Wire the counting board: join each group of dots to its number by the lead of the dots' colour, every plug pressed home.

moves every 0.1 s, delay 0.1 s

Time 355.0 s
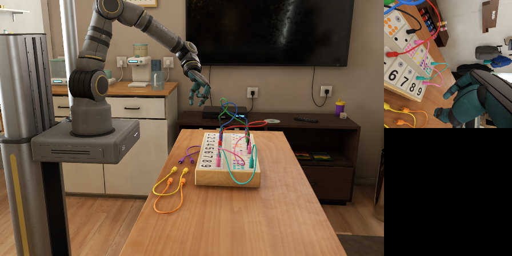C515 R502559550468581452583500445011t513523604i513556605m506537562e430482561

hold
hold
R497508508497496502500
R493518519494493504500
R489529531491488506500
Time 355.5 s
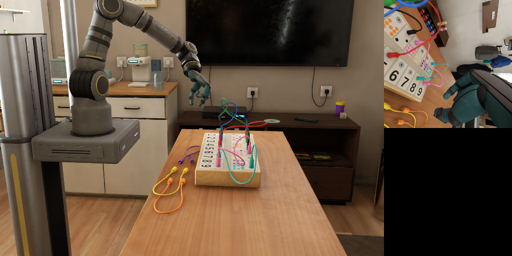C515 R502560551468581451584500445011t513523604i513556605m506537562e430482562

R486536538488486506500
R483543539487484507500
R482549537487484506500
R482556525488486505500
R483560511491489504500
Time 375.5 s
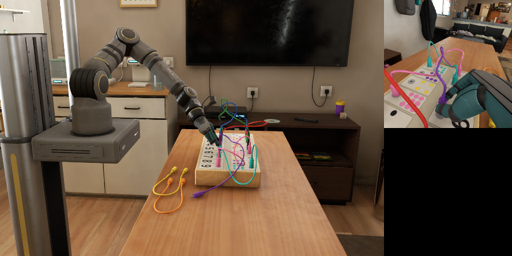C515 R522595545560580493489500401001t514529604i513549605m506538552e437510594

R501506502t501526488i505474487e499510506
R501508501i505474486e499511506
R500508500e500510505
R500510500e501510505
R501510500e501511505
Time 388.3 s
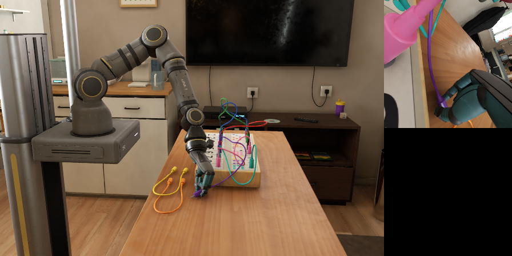C515 R505613489478597488549500413005t513525604i514550605m505537562e469509559

Rt499500500i500499500
Rt500506498i501493497m500500499
Rt501514495i502487494m500500497
Rt502519493i503483492
Rm500500497
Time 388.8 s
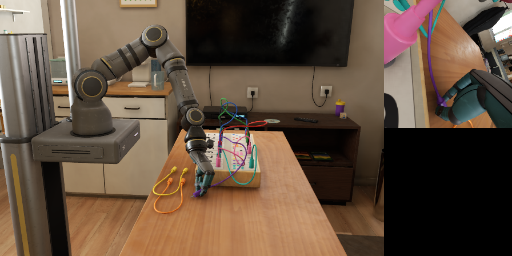C515 R505613489478597488549500413003t513527604i514547605m505537561e469509559

Rm500500497
Ri499483492
Rt505516494m500500497
hold
hold
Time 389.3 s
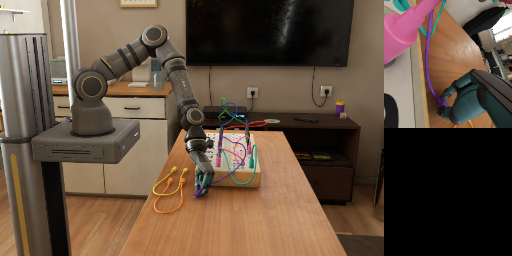C515 R505613489478597488549500413001t511528603i517547605m505537556e469509559

R500499499t506516494m500500498
R500497499
R500492499
R500487500t506517494m500501498
R500486500
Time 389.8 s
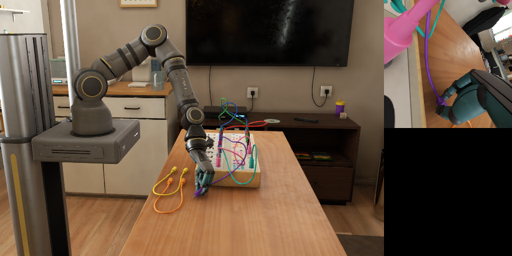C515 R505612489478597488549500413002t513528604i517547605m505537554e469508558

R500490500
hold
hold
hold
R504485502500500499500
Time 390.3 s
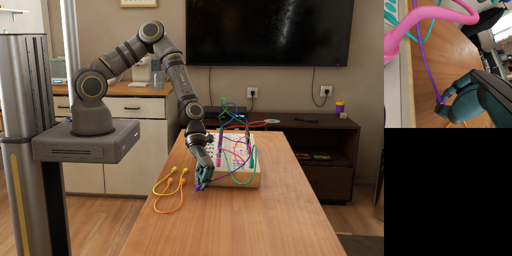C515 R505609489478597488549500413002t515527604i516547605m505538552e467505558

R507471505501501498500t503516494i500484493
R510457508503502493500
R511452509507504488500
R510452509509505483500t503515495i499485493
R510453507510507481500
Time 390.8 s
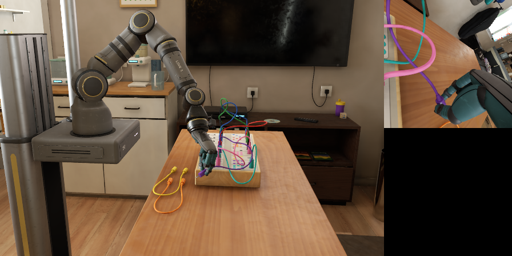C515 R508596492486599492547500412002t515527604i517547605m505538552e460497557

R509455507510507479500i501486494
R509457507510507479500t501515495
R509459508510507478500
R510462509509507479500
R513469512508508479500t499515495
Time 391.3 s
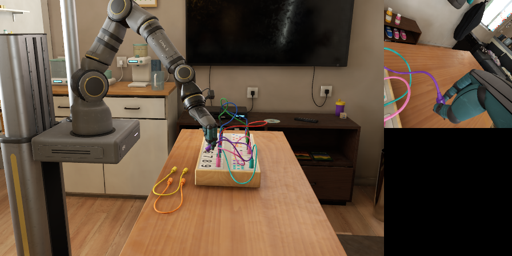C515 R513578495514599506538500408002t518527604i514547605m505538552e445485552

R516479514508509479500
R520488517507510479500
R523495519506511479500
R525499521505512479500
R525501522505512479500
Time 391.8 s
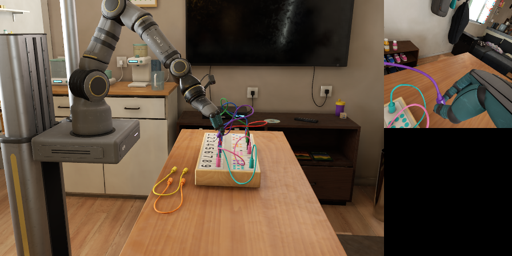C515 R521571502543590511526500403003t517527604i514547605m505538552e439483556

R525502522504512479500t499515495
R525502522503512478500
R526502522502512478500
R526502522502512478500
R526502522501512479500
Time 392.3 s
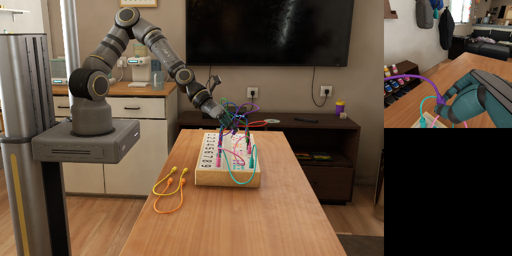C515 R531571510569572506509500400003t515527604i514547605m505538552e445494574

R526503522500512479500
R526507523499512479500
R525514522499511479500
R520527518499508484500
R513539512500505489500
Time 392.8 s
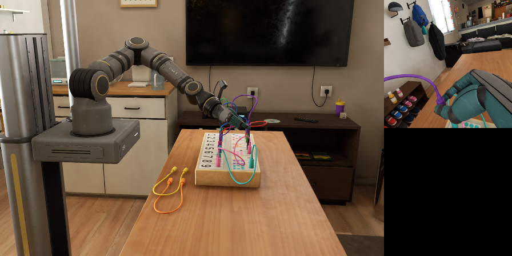C515 R542573519586550493492500400003t515527604i515547605m505538552e447518593

R506544505500503494500
R502542501
R500535499
R500527499
R500518499
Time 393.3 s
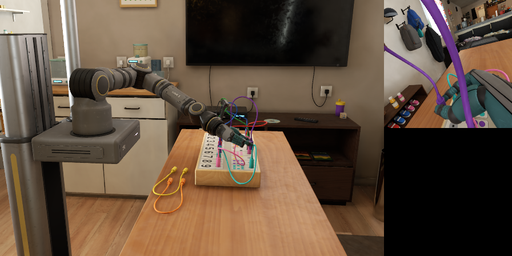C515 R545589521590543490489500401003t515527604i515547605m505538552e447543598

hold
hold
hold
hold
R500502496500500504500
R500505494500500506500
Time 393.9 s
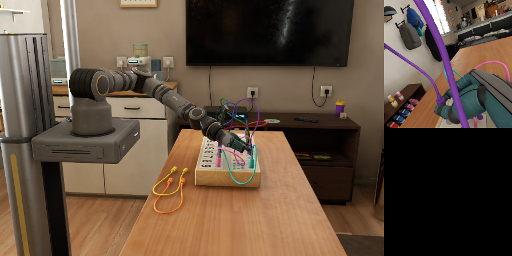C515 R545592521590543490489500401003t515527604i515547605m505538552e448547598

R500506494501500506500t500515495
R501505496
R501504499
R500505499
R500507499
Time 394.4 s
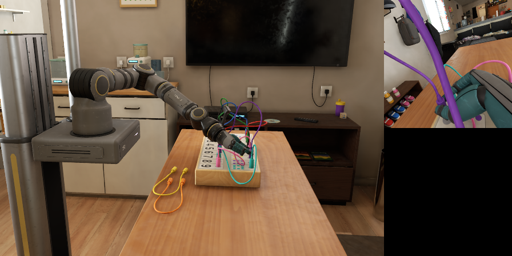C515 R545594520587548490489500401003t514527604i515547605m505538552e450543597

R500507499
R500506499
hold
hold
hold
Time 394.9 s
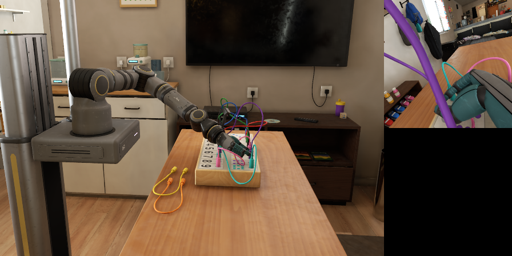C515 R545595520587548490489500401003t515527604i515547605m505538552e450545597

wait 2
R500500499
R500497499
R501496499
R501495499
hold
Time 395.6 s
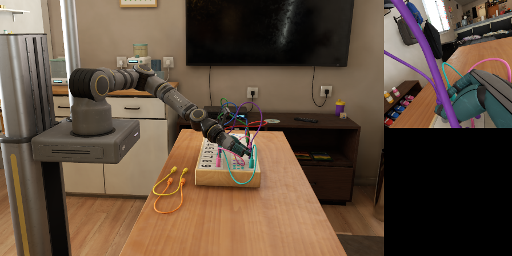C515 R545595520587548490489500401003t514527604i515547605m505538552e450544597

hold
hold
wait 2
R500500500
R501500501
hold
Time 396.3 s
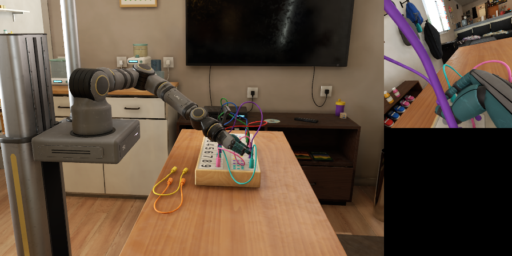C515 R545594520587548490489500401003t514527604i515547605m505538552e450543597

R501500501
R500502500
R500504500
R500506499
R500507499
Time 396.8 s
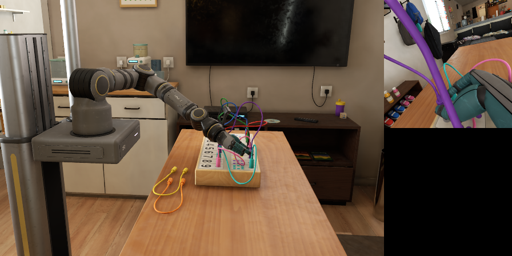C515 R545595521587548490489500401003t514527604i515547605m505538552e450544597

hold
hold
R500502499
hold
hold
